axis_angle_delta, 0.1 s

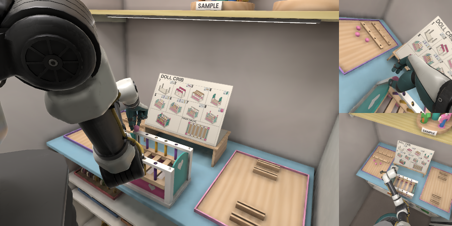R 527 -374 179, 0 0 -100, 84 -54 0, 25, tips 19 29 124, 24 68 126, 6 70 125, -10 40 61, -21 40 56. Base. Camera -291 -217 601, 85 -33 -40, -35 -94 3

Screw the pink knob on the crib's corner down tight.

position: -0.2 -0.1 -0.1; rotation: -0.35 0.59 0.73 0.3; gripper: 4.8; thumb: -0.7 -1.9 0.0; index: 0.0 0.7 0.0; middle: 0.0 0.5 0.0; ring: -0.1 0.0 0.4; little: 0.0 -0.1 0.3
base: 0.0 0.0 0.0
